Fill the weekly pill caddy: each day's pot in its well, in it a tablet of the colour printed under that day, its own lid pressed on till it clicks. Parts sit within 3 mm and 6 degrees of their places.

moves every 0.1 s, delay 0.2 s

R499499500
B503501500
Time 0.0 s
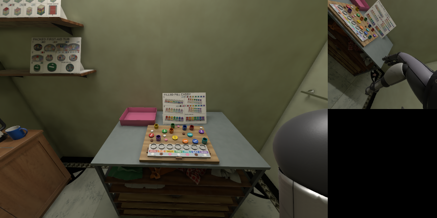C528 R609570277500600500503500600081t513490603i518589604m503590605r489590602e538524263 E502528

B512504500
B525508501
B538512501
B548515501
B556517501
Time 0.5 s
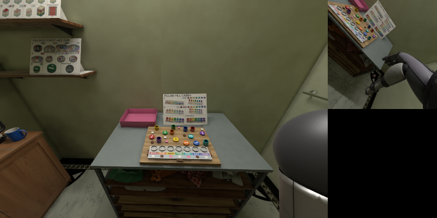C528 R609570278500600501503499600081t513490603i518589604m503590605r489590602e538524265 E502528

B561519501
B563520501
B563520502
B560519502
B555518501
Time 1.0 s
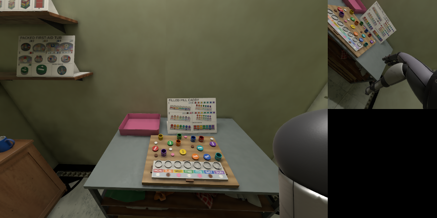C528 R609570277500600500503500600081t513490603i518589604m503590605r489590602e538524263 E502528

B547515501
B536511501
B524507501
B512504500
hold
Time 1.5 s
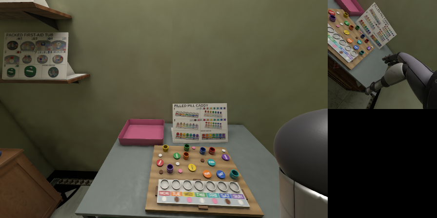C528 R609570276500600500503500600081t513490603i518589604m503590605r489590602e539524262 E502528

hold
hold
hold
hold
hold
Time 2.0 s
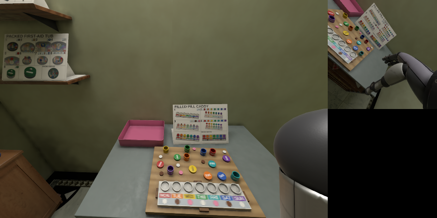C528 R609570277500600500503500600081t513490603i518589604m503590605r489590602e538524264 E502528

hold
E499501
E485514
E458540
E427571
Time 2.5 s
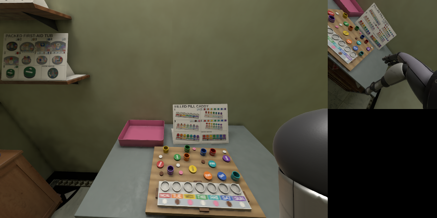C529 R608570278500600500502500600081t513490603i518589604m503590605r489590602e538524264 E501529

E406591
E405591
E428569
hold
hold
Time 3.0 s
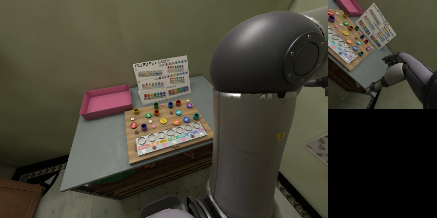C553 R576560323500600500460500591081t513490603i518589604m503590605r489590602e518514280 E476553

hold
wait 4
R499500500
R498502502
R497507505499499502500
R495514510498499503500
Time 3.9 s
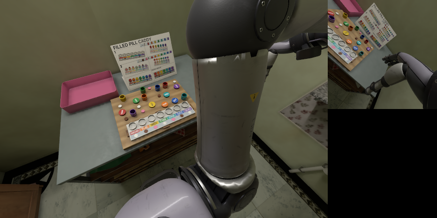C555 R572559326500600500456500590081t513490603i518589604m503590605r489590602e516513281 E474555

R493521515497498505500
R491528520496498506500e510504512
R487535523495498508500e513505513
R483542526495498509500e515506516
R478549529494498511500e517509519
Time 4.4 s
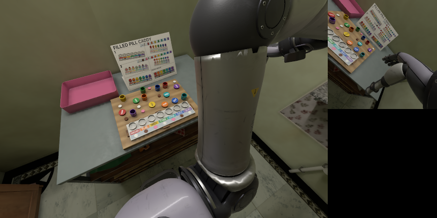C555 R569568332494600496454501589081t513490603i518589604m503590605r489590602e519514285 E474555

R472555530494497513500e519511521
R466560530493498515500e521513522
R458563529493498517500e523515523
R451564527493499519500e525518524
R442564525493500522500e526520524
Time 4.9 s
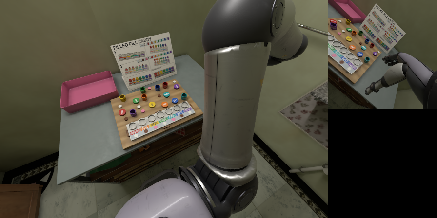C555 R560587342479597487451501587081t513490603i518589604m503590605r489590602e526519293 E474555

R435562523492502524500e528522524
R427557520492503526500e529524523
R421550517491505527500e530526522
R416540515491507529500e532528520
R415529516489511531500e535530518
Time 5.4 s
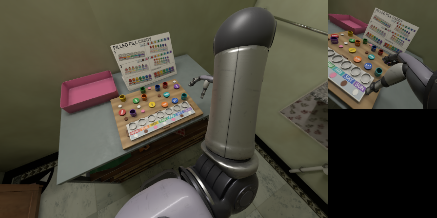C555 R532613352447582477453495588081t513490603i518589604m503590605r489590602e536527302 E474555

R416516518488514533500e537532515
R421502520486517535500e539535513
R427487523485519536500e540535509
R433478523487517531500e538535506
R436484515497507514500e531532505
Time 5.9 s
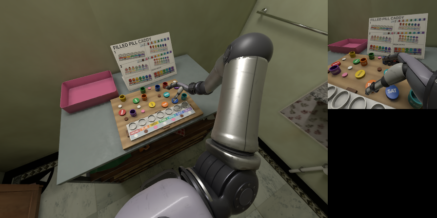C555 R502620359417551477470493595081t513490603i518589604m503590605r489590602e550540308 E474555

R438498503511494491500e521528505
R443509495525485472500e513523505
R453512496534482462500e509520504
R469508504535485460500e508518503
R487502514528492463500e511518501
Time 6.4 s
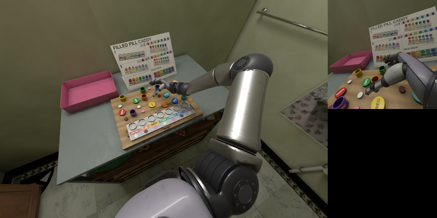C555 R478618363416550480470487594081t513490603i518589604m503590605r489590602e558551311 E474555

R503497522519501467500e514515498
R516493525511508472500e516516497
R525489524507511474500e517513495
R532487521504512476500e517511494
R536486517502511477500e516511494
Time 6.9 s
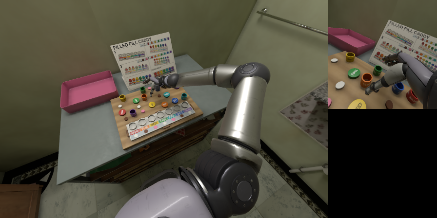C555 R476620370449586497456477587081t513490603i518589604m503590605r489590602e563557310 E474555

R538484514501511479500e515510494
R539484511499510480500e514510494
R539484508498510482500e512507494
R538485505498509483500e511506494
R536485503497508485500e510505494
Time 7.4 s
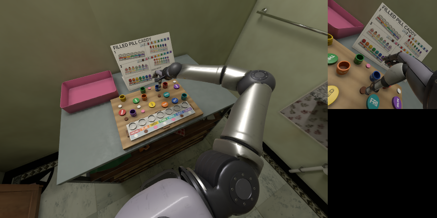C555 R491615376476597504464487592081t513490603i518589604m503590605r489590602e569561308 E474555

R532486501497507487500e509506495
R529487499497506489500e507504496
R524490498497505491500e507505496
R518491498498504493500
R513494498
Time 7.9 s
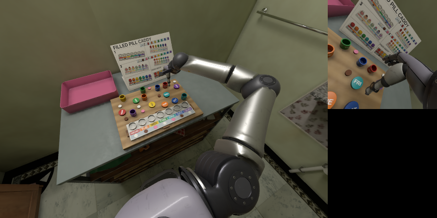C555 R505609377495600502472497596081t513490603i518589604m503590605r489590602e573562306 E474555

R507496499499502497500
hold
hold
hold
hold
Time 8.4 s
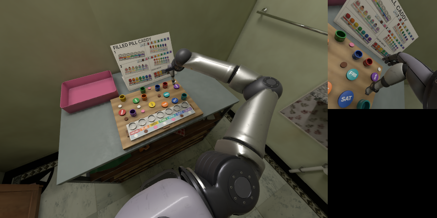C555 R510608377500600500475500597081t513490603i518589604m503590605r489590602e573563305 E474555

hold
R499499498
R499498498
hold
R499498498
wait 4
Ri501500500r500493501
Rm501500500r500468497
Ri502500500m502500500r501447475
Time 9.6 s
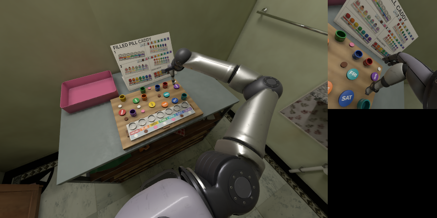C555 R510607377500600500475500597081t513490603i518589604m503590605r489590602e573563305 E474555

Rr502455458
Rr502477462
Rr501495479
hold
Rr500500495
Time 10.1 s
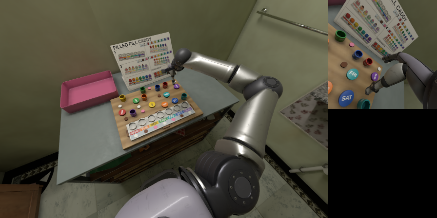C555 R510607377500600500475500597081t513490603i520589604m505590605r491534563e573563305 E474555

R498498501t500508501i500489501m500492500
R497496503t500512501i500485501m500488500
R494499509501499500500t500512501i500487500m500488500r500500499
R491508517i500496500m500490500
R487521525t500505500i500497500m500495500
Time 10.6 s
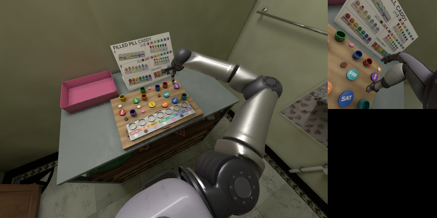C555 R509607377500600500475500597068t513498605i520577605m505581605r492534556e572562306 E474555

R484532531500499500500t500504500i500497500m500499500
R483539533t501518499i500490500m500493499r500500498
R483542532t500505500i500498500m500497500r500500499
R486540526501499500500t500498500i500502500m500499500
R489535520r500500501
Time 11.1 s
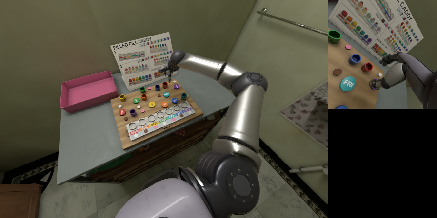C555 R504616388500600499474501596045t513512605i520568605m505571605r492534555e562564313 E474555

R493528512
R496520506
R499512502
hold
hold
